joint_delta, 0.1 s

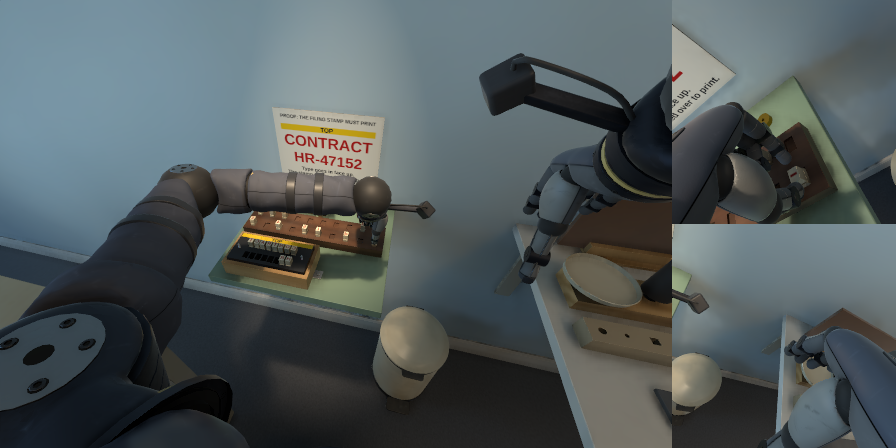R joints 117 27 -80 120 -95 99 -89, 424 -38 1128, 0 0 -100, 100 0 0, 96, tips 15 -12 123, 21 106 124, 4 106 125, -13 107 122, -28 104 102. L joints 75 46 -85 106 42 -80 82, 583 207 860, 0 0 -100, -95 -31 0, 10, tips 15 -29 124, 15 -65 125, 6 -43 74, -10 -40 66, -21 -39 59. Torso joints 635. Camera 121 43 1352, 62 38 -69, 52 -85 0

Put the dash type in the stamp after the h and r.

L487501496494489515499495t500497500i500504500m500500500r500500500l501500499
